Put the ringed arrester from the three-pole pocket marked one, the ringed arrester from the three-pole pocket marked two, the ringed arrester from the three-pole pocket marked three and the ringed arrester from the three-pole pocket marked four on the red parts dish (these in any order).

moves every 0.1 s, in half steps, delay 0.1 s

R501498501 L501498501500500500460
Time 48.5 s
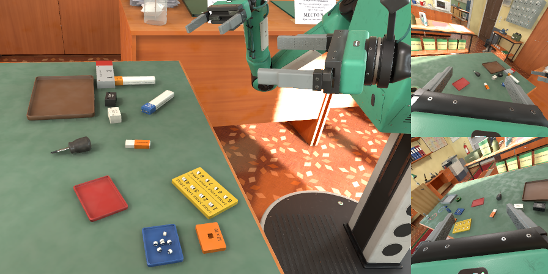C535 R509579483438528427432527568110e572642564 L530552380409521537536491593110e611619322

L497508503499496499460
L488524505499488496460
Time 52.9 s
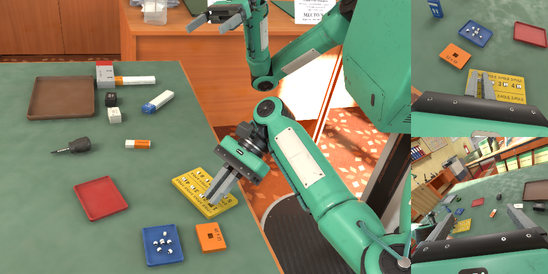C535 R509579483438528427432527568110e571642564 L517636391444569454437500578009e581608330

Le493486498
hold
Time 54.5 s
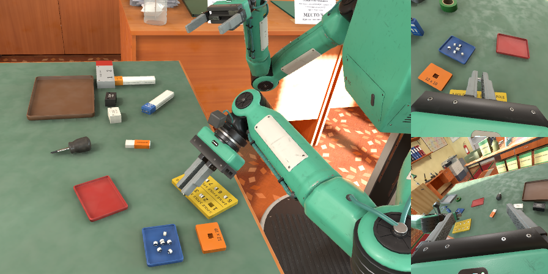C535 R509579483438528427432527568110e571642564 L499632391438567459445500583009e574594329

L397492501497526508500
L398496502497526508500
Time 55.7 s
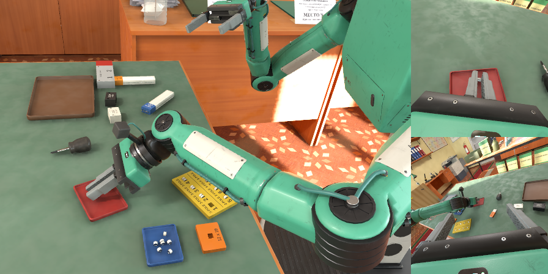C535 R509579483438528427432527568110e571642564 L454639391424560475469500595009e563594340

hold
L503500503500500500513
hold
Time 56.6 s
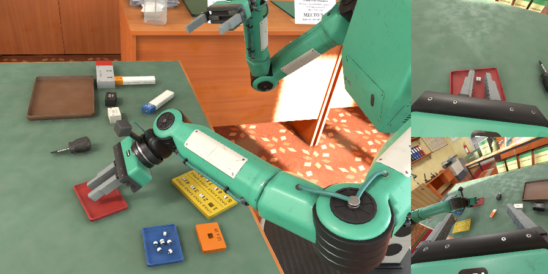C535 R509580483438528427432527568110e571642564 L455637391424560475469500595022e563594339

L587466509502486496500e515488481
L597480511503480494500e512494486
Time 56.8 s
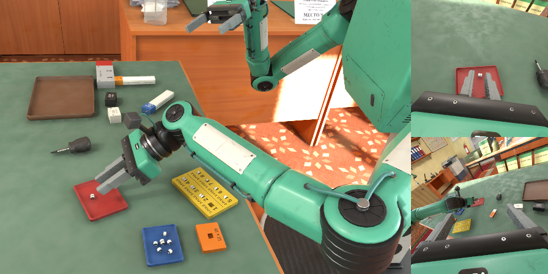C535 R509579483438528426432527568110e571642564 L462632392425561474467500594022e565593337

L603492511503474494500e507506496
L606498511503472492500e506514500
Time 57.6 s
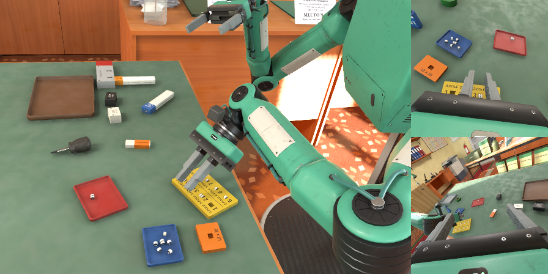C535 R509580483438528427432527568110e572642564 L504633396442568455439500579022e567589333

L530514502e493484504
L514506501e497492500
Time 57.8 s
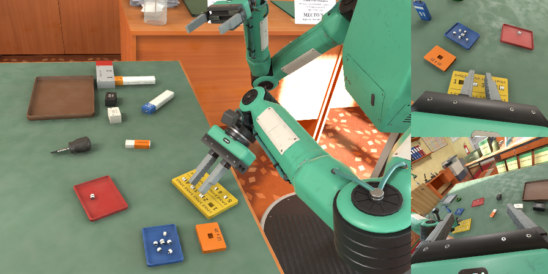C535 R509579483438528427432527568110e572642564 L510635397443568454437500578022e566586333

hold
hold
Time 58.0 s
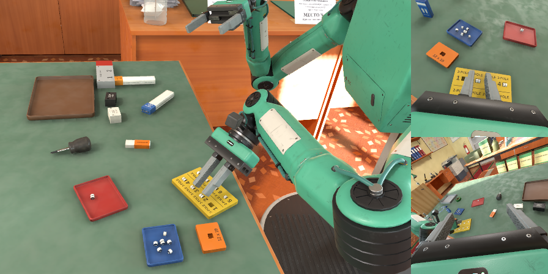C535 R509580483438528427432527568110e572642564 L512636397443568454437500578022e566585333

L501498501500498500500
hold
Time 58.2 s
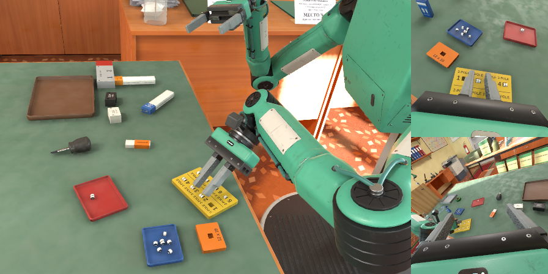C535 R509579483438528427432527568110e571642564 L512636397443568454437500578022e566585333

hold
L500508500e497498503
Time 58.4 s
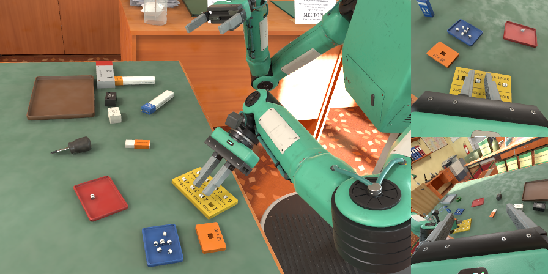C535 R509579483438528427432527568110e571642564 L512636397444568454436500577022e566585334

L501514501e494492503
L501514501e493490504
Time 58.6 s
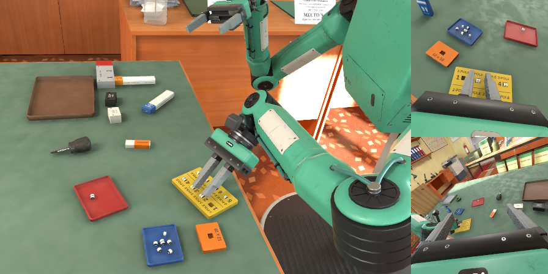C535 R509579483438528427432527568110e571642564 L511637397444568454436500577022e565585334

L501508501e494490503
Le496492501
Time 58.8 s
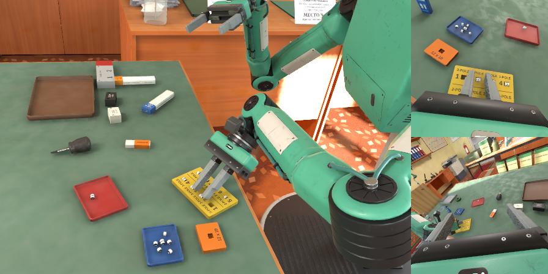C535 R509579483438528427432527568110e572642564 L511639397444568454436500577022e565584334

L503500500
hold
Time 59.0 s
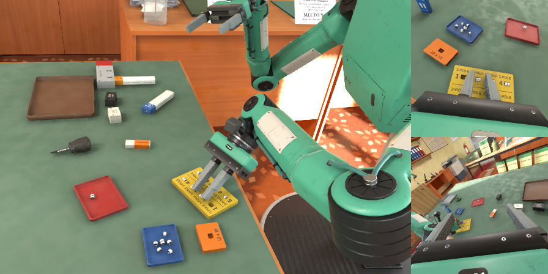C535 R509580483438528427432527568110e572642564 L511639397444568454436500577022e564583334

L501498501500500500486
L501498501
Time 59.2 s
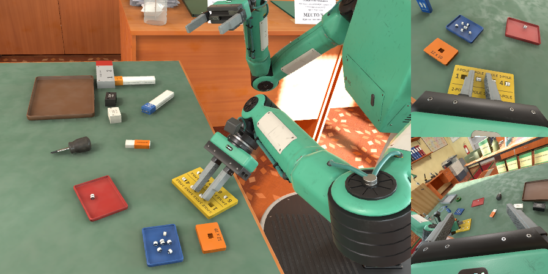C535 R509579483438528427432527568110e571642564 L512639397444568454436500577020e564583334

hold
hold
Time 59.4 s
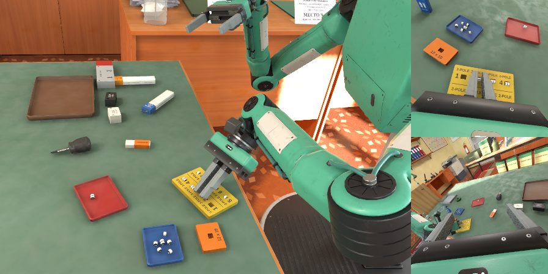C535 R509579483438528427432527568110e571642564 L512639397444568454436500577009e564583334

L501496499500500500497
L501492499e499490499
L501484501e493476501
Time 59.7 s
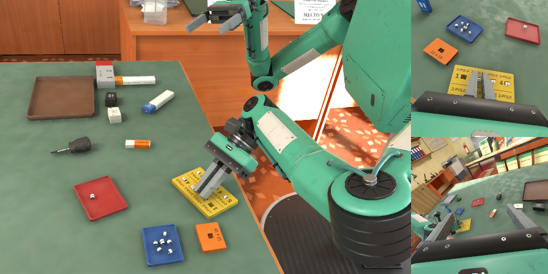C535 R509579483438528427432527568110e571642564 L512639397444568454436500577009e564583334

L501474501e491468503
L501470501e494470500
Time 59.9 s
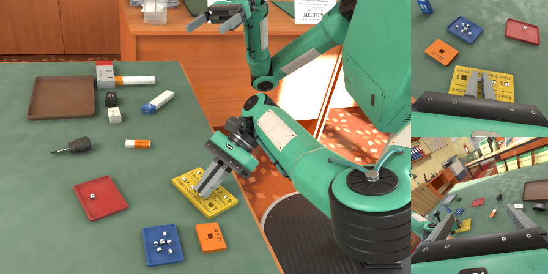C535 R509579483438528427432527568110e572642564 L511638397444568454437500577009e564580334

L501478499
hold
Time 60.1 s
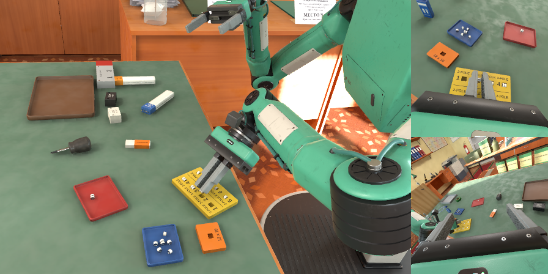C535 R509579483438528427432527568110e572642564 L512635397444568454437500577009e563577334

hold
L501498501
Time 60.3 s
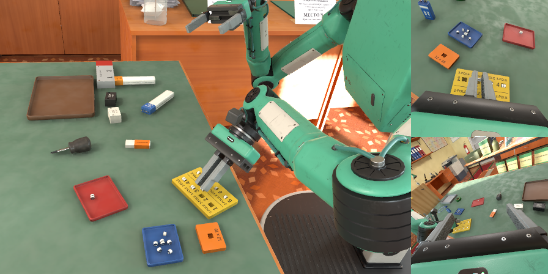C535 R509579483438528427432527568110e572642564 L512634397444569454437500577009e563576334

L499498501
L477494499499504501500
L452488495499508501500
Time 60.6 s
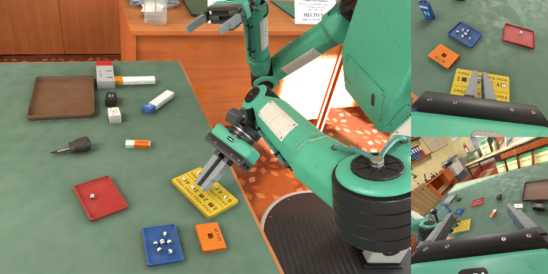C535 R509579483438528427432527568110e572642564 L511634397444568454436500577009e563576334

L425486493498516504500
L405486492497522506500e500484497
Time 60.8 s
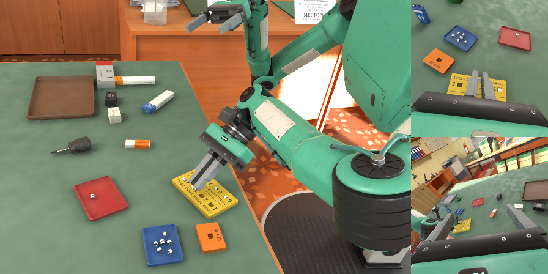C535 R509579483438528427432527568110e572642564 L506633397442568455439500579009e563575334

L397488492498526507500e500482497
L394492492498528507500e500486497
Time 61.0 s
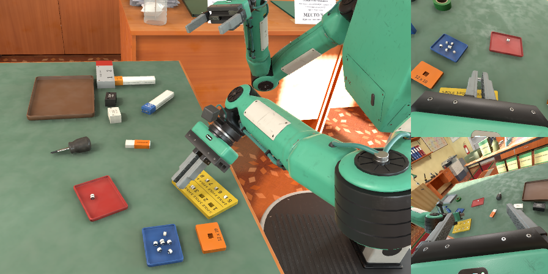C535 R509579483438528427432527568110e572642564 L496631396438566459445500584009e563573334

L393496491497528508500e496494504
L396500491497526508500e493496507
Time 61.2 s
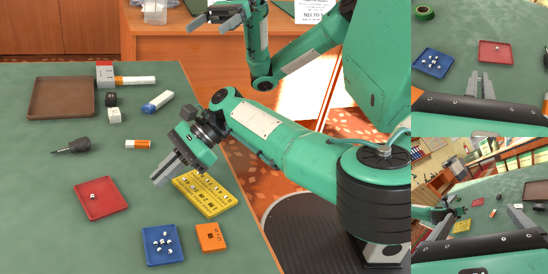C535 R509580483438528427432527568110e571642564 L484631395432565465454500589009e563572334

L403512492497522506500
L414522493498516504500
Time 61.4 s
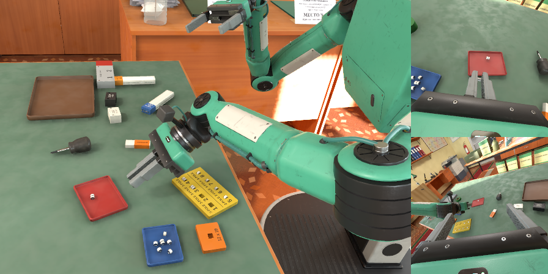C535 R509579483438528427432527568110e571642564 L473631394428562471462500593009e562571335

L441530495
L468530497
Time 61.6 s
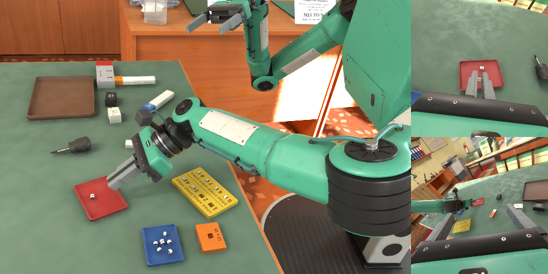C535 R509579483438528427432527568110e571642564 L463633393425561474468501595009e560573337

L487524498
L497514500
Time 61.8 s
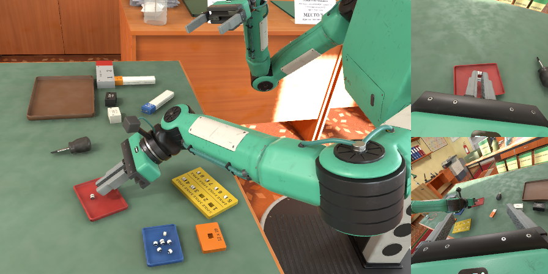C535 R509580483438528427432527568110e571642564 L459637392425561475469500595009e558575339

L501506501
hold
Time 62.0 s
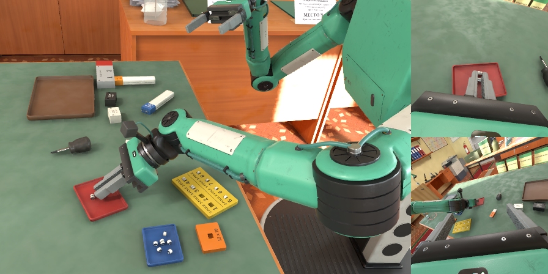C535 R509579483438528427432527568110e571642564 L458639392425561475469500595009e558576339

hold
L501502501500500500513
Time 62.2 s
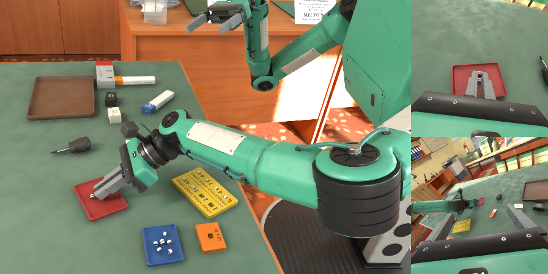C535 R509579483438528427432527568110e571642564 L458639392424561475469500595009e558576340

hold
hold
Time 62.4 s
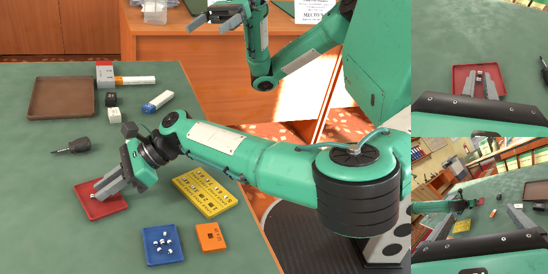C535 R509579483438528427432527568110e571642564 L458639392424560475469500595022e558576340

hold
L504494502
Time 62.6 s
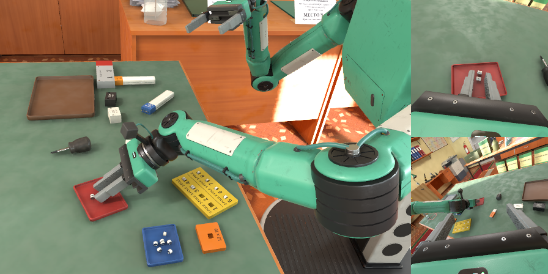C535 R509580483438528427432527568110e571642564 L458639392424561475469500595022e558576340

L510478502e502484496
L521462505
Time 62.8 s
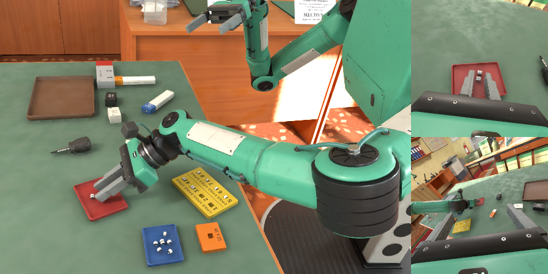C535 R509579483438528427432527568110e571642564 L458639392424561475469500595022e558576340

L552456512501492499500
L581462520502482496500
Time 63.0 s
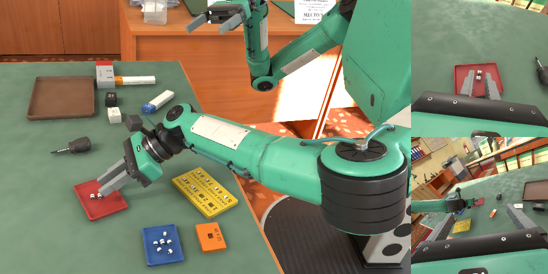C535 R509579483438528427432527568110e571642564 L461634393425561475468500595022e559574338

L597474522502474493500e499492501
L604488524503470492500e494496505
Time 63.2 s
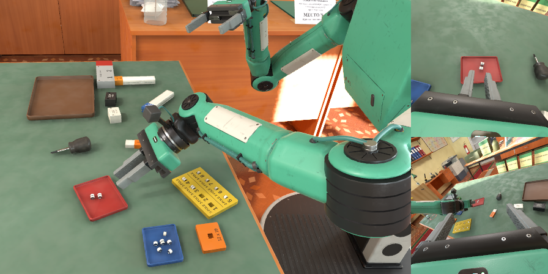C535 R509579483438528426432527568110e571642564 L471631395428562470461500592022e560573337

L608498525504468493500e488504514
L608506525502468493500
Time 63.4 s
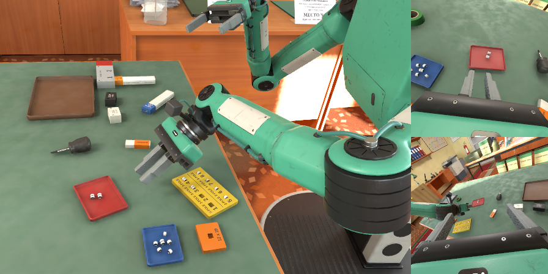C535 R509580483438528427432527568110e572642564 L485630399435565461448499586022e559572338

L603514522500474494500
L591520522502482496500e488510514
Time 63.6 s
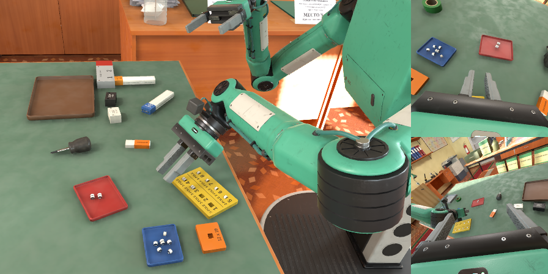C535 R509579483438528427432527568110e572642564 L494631401439567457442500581022e559573339

L569522515500490497500e485492516
L542520510e488494514
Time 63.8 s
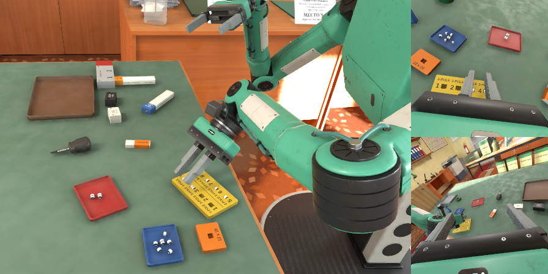C535 R509579483438528427432527568110e572642564 L503634403442568454438500578022e558575340

L521514505
hold
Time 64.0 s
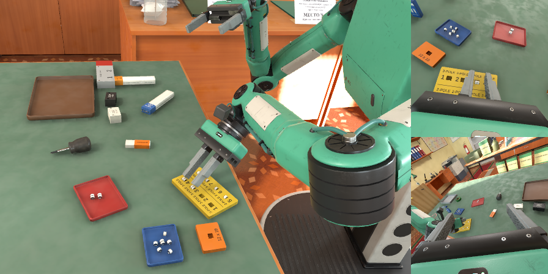C535 R509579483438528427432527568110e571642564 L506636403443567453437500578022e556574341

hold
hold
L500506500
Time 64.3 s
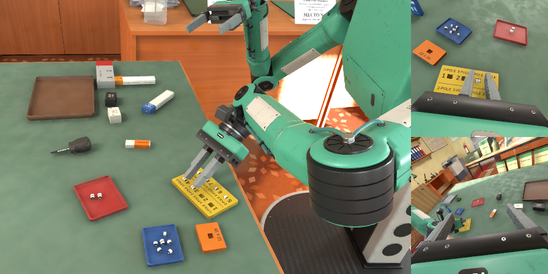C535 R509579483438528427432527568110e572642564 L506636403443568453437501578022e556574342

L500514500
L503514500
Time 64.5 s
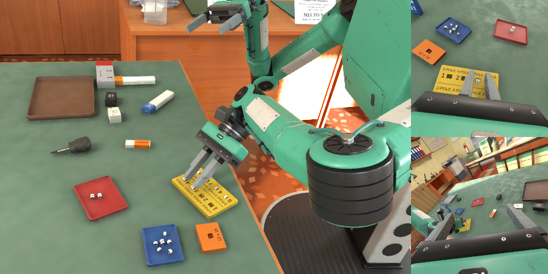C535 R509579483438528427432527568110e572642564 L506637403443568453437501578022e556574342

L503508500
hold
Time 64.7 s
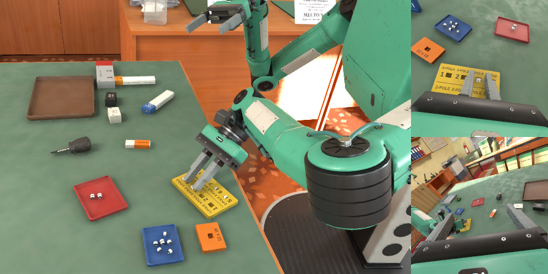C535 R509579483438528427432527568110e572642564 L506639403443568453437501578022e556575342

hold
L500498500500500500486
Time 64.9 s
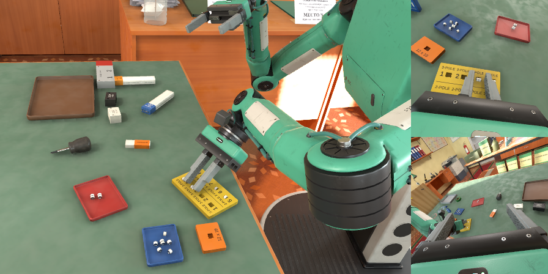C535 R509579483438528427432527568110e572642564 L506639403443568453437501578022e556576342

hold
hold
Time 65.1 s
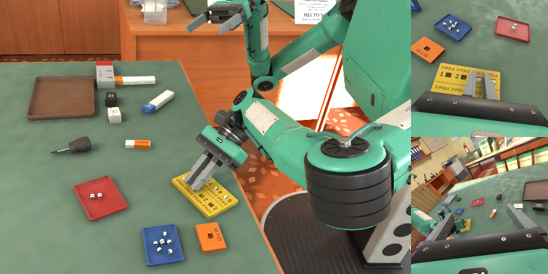C535 R509579483438528427432527568110e572642564 L506639403443568453437501578010e556576342

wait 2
L503492500501500501497
L503484500
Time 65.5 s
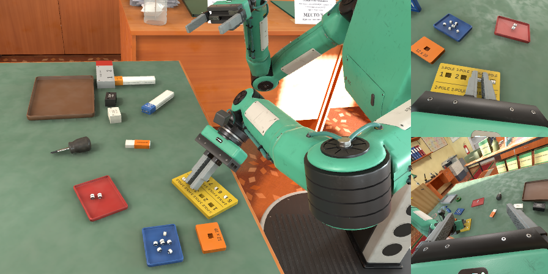C535 R509579483438528427432527568110e572642564 L506639403443568453437501578009e556576342

L501474499500500500500
L500470500
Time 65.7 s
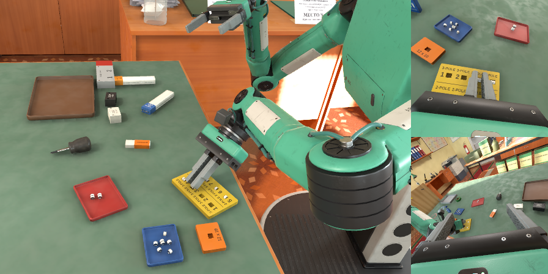C535 R509579483438528427432527568110e572642564 L506638403443568454437500578009e557575341

L501480501
hold
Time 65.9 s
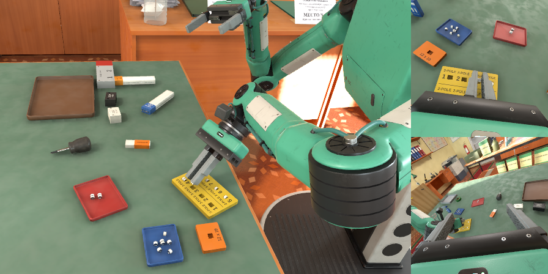C535 R509579483438528427432527568110e572642564 L506634403443568454437500578009e557573341

hold
hold
L482492495499504501500
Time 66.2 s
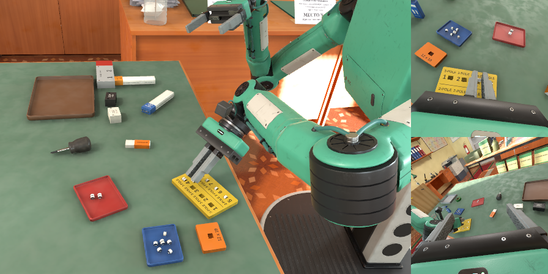C535 R509579483438528427432527568110e572642564 L506634403443568454437500578009e557573341

L458488490499508501500e503486494
L435486486500514503500e508478488
